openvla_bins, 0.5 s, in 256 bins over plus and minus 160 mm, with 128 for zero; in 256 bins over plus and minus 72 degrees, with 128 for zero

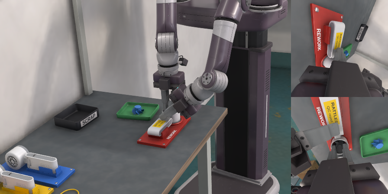R 86 32 1638, 8 91 40, -89 -11 44, 22. L 62 61 1589, -65 49 59, -62 -79 -3, 0. Base. Camera 750, -7 -92 -40

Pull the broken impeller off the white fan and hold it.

126 109 119 128 128 128 0 136 117 117 128 128 128 1 128 128 128
